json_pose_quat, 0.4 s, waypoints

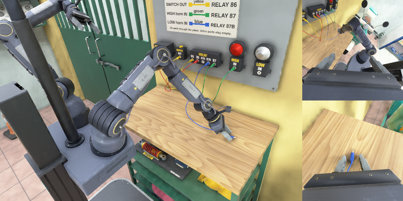R 546 -462 21, 29 -51 -81, -87 -49 0, 40. L 296 175 566, 3 -82 -58, -85 -32 42, 110. Base. Camera -221 -779 783, 56 63 -54, 68 -72 -13
{"right": {"position": [0.546, -0.462, 0.021], "rotation": [0.156, 0.822, -0.480, 0.265], "gripper": 0.040}, "left": {"position": [0.296, 0.175, 0.566], "rotation": [0.396, 0.778, -0.427, 0.235], "gripper": 0.110}, "base": [0.000, 0.000, 0.000]}

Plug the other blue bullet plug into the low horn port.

{"right": {"position": [0.547, -0.464, 0.014]}, "left": {"position": [0.296, 0.175, 0.567]}}
